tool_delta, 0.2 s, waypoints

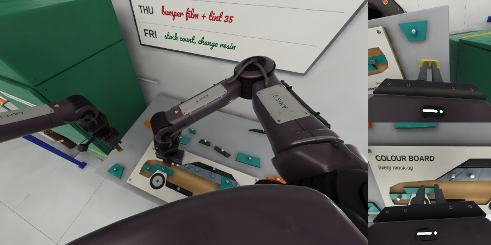R -55 587 210, 0 100 1, 96 0 -29, 24. L -337 577 285, 1 100 0, -81 1 58, 11. Base. Camera 645, 0 79 61, 100 0 0

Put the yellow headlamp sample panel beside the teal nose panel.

R541550496500500490500 L493481495500500537489 B500500500
